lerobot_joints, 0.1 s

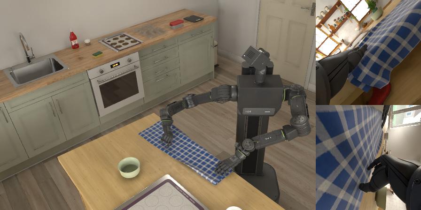R joints -43 47 64 108 88 -61 -83, 339 -588 921, 46 -46 -76, 71 70 0, 29, tips 13 11 104, 13 68 105, 5 37 63, -8 33 55, -18 33 50. L joints 89 0 -111 84 37 -31 70, 512 -207 876, 18 -24 -95, -57 76 -30, 26, tips 47 -87 62, 23 -121 81, 3 -129 85, -15 -122 82, -34 -103 72. Torso joints 673. Camera 1780 -265 2217, -81 -19 -56, -16 98 -10
{"right_j1.pos": -43.4, "right_j2.pos": 46.6, "right_j3.pos": 63.9, "right_j4.pos": 108.0, "right_j5.pos": 87.5, "right_j6.pos": -61.3, "right_j7.pos": -83.4, "right_grip.pos": 35, "right_thumb_x.pos": 12.8, "right_thumb_y.pos": 11.3, "right_thumb_z.pos": 104.3, "right_index_x.pos": 13.2, "right_index_y.pos": 67.9, "right_index_z.pos": 104.7, "right_middle_x.pos": 5.5, "right_middle_y.pos": 37.0, "right_middle_z.pos": 62.6, "right_ring_x.pos": -8.3, "right_ring_y.pos": 33.4, "right_ring_z.pos": 55.1, "right_little_x.pos": -18.1, "right_little_y.pos": 32.9, "right_little_z.pos": 50.0, "left_j1.pos": 89.2, "left_j2.pos": 0.4, "left_j3.pos": -110.9, "left_j4.pos": 84.4, "left_j5.pos": 36.5, "left_j6.pos": -30.6, "left_j7.pos": 69.6, "left_grip.pos": 32, "left_thumb_x.pos": 46.5, "left_thumb_y.pos": -86.9, "left_thumb_z.pos": 62.4, "left_index_x.pos": 22.6, "left_index_y.pos": -120.7, "left_index_z.pos": 81.0, "left_middle_x.pos": 3.4, "left_middle_y.pos": -129.4, "left_middle_z.pos": 85.0, "left_ring_x.pos": -15.1, "left_ring_y.pos": -121.7, "left_ring_z.pos": 81.5, "left_little_x.pos": -33.9, "left_little_y.pos": -102.8, "left_little_z.pos": 71.8, "t1.pos": 672.7}

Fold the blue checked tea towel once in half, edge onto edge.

{"right_j1.pos": -42.8, "right_j2.pos": 47.9, "right_j3.pos": 63.1, "right_j4.pos": 106.5, "right_j5.pos": 86.5, "right_j6.pos": -60.5, "right_j7.pos": -82.0, "right_grip.pos": 36, "right_thumb_x.pos": 13.5, "right_thumb_y.pos": 10.3, "right_thumb_z.pos": 104.5, "right_index_x.pos": 12.2, "right_index_y.pos": 68.0, "right_index_z.pos": 105.0, "right_middle_x.pos": 5.5, "right_middle_y.pos": 37.0, "right_middle_z.pos": 62.7, "right_ring_x.pos": -8.3, "right_ring_y.pos": 33.4, "right_ring_z.pos": 55.2, "right_little_x.pos": -18.0, "right_little_y.pos": 32.9, "right_little_z.pos": 50.1, "left_j1.pos": 90.3, "left_j2.pos": -3.7, "left_j3.pos": -113.4, "left_j4.pos": 76.9, "left_j5.pos": 43.1, "left_j6.pos": -25.5, "left_j7.pos": 65.3, "left_grip.pos": 29, "left_thumb_x.pos": 46.9, "left_thumb_y.pos": -87.4, "left_thumb_z.pos": 62.2, "left_index_x.pos": 22.6, "left_index_y.pos": -120.5, "left_index_z.pos": 81.6, "left_middle_x.pos": 3.6, "left_middle_y.pos": -125.6, "left_middle_z.pos": 88.9, "left_ring_x.pos": -15.1, "left_ring_y.pos": -121.5, "left_ring_z.pos": 81.8, "left_little_x.pos": -33.9, "left_little_y.pos": -102.9, "left_little_z.pos": 71.7, "t1.pos": 672.4}
